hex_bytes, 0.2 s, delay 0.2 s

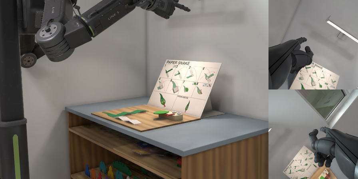R 117 -113 1237, 7 12 99, 96 25 -10, 0, tips 41 72 67, 22 120 82, 5 22 80, -7 19 78, -18 22 70. L -147 -96 1795, 89 23 -40, -43 15 -89, 0, tips 22 -70 73, 22 -121 81, 4 -34 53, -8 -32 49, -20 -31 46. Base. Camera 381, 0 15 99, 100 1 0

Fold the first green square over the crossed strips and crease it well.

5648D8A358A35A66F5FF17B87FC8058008008008008087E37FE7FB7E07F08047DF7F97FB7FA800800800FFF800800800800800800800800800800800800800800800800800800
